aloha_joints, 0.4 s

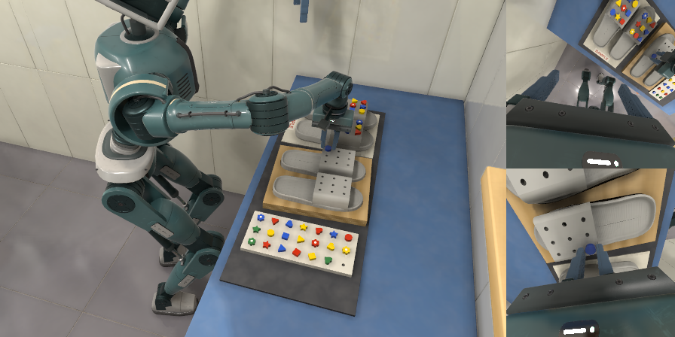R joints 105 24 -116 77 -71 75 -23, 539 -135 101, -1 0 -100, -95 33 1, 22. L joints 141 23 -125 72 -44 97 -143, 485 168 383, 0 0 -100, 0 -100 0, 110. Torso joints 343. Base. Camera 242 -1096 971, 5 71 -70, 100 -9 -1
[2.468, 0.402, -2.175, 1.253, -0.764, 1.697, -2.493, 1.00, 1.837, 0.412, -2.033, 1.352, -1.238, 1.302, -0.403, 0.20, 0.343, 0.000, 0.000, 0.000]

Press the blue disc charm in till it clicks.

[2.468, 0.402, -2.175, 1.253, -0.764, 1.697, -2.493, 1.00, 1.841, 0.413, -2.031, 1.353, -1.236, 1.306, -0.403, 0.20, 0.343, 0.000, 0.000, 0.000]
